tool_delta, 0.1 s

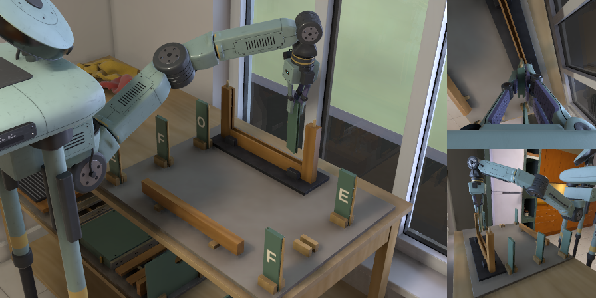R 209 791 1533, -7 99 12, 91 1 41, 11. Base. Camera 1036, 1 52 85, 100 -1 0

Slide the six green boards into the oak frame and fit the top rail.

R498508512504501468489
